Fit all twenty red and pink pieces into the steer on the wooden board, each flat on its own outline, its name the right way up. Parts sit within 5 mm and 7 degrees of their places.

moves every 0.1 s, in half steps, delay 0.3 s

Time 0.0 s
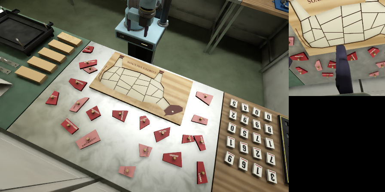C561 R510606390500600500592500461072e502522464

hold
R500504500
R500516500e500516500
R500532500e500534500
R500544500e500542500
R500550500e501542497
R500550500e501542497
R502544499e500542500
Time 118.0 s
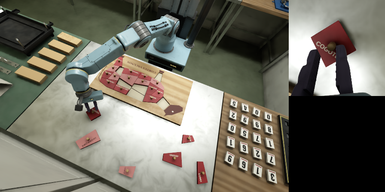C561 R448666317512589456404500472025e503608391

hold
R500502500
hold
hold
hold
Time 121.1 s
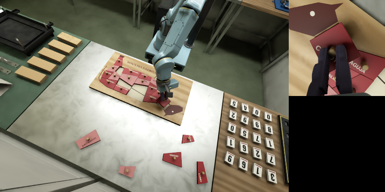C561 R541658333518589458408500461010e562561410

hold
hold
hold
R502502499
R504506498
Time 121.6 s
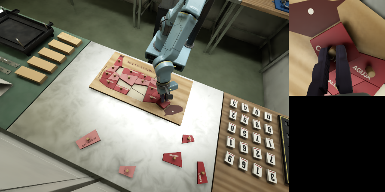C561 R541663333518589458408500461010e561563408

R504510500
R501514502
R500514500
R499514498
R500510500
R500506500
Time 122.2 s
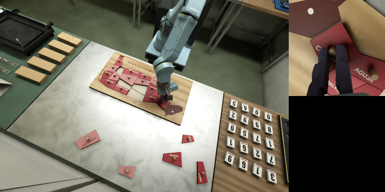C561 R542665333518589458408500461010e561564407

hold
hold
hold
R500500500500500500510
hold
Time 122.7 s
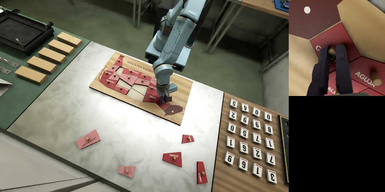C561 R542667333518589458408500461010e560565405

hold
hold
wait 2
R497476499
R496454497
R498450487
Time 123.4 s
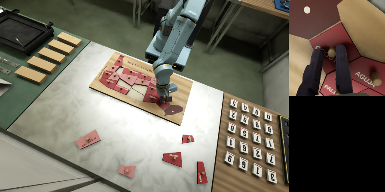C561 R542667333518589458408500461020e560565405

R503460474497502499505
R506472450495504498500
R507480425494506496500
R510488399492508497500
R513486379489510496500
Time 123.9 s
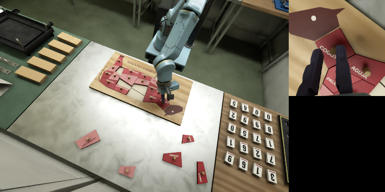C561 R542658330518588457408500461022e562562409

R514492372487510496500
R511500371487510496500
R511510371487510497500
R513522375487508497500
R511530389487508497500
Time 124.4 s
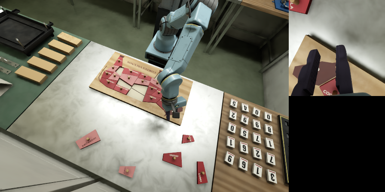C561 R545653302517584449405500468025e565575395

R506532410489508496500
R504530437490504498500
R501530462
R500516482496502500500
R498508492
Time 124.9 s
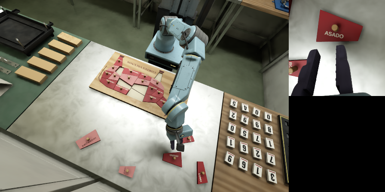C561 R548659270515578440403500476025e564602377

hold
R500502500
hold
hold
R499510494
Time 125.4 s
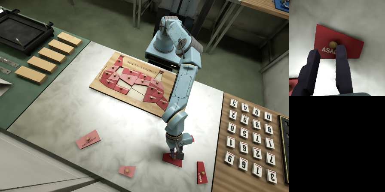C561 R548663265514577437403500478025e563609374

R501522488502500499500
R503528487
R504524491
R504518496
R504512498499500498475
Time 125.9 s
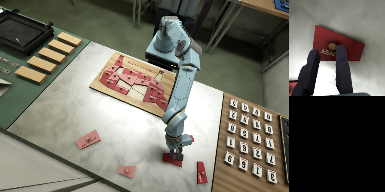C561 R548665264514577438403500477025e562612373

hold
hold
hold
hold
hold
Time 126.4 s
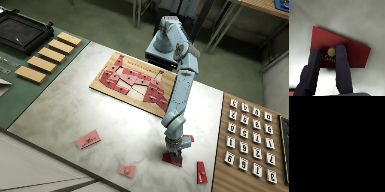C561 R549670262515577438403501478019e562615372

hold
hold
R500478500
R501454502
R496444511
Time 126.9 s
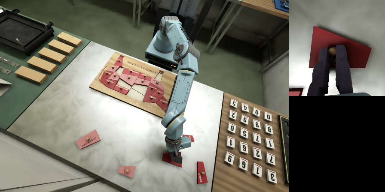C561 R549670262515577438403501477010e562615372

R490448521500502500500
R482454540
R477466561501504502500
R468478579501506502500
R464486590500508500500e506410553
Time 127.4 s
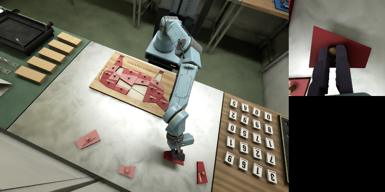C561 R548659265515577437402501478010e563608374

R459490597502508499500
R455492606503508501500
R453492611502508499500
R453494611502510499500
R453498611502510499500
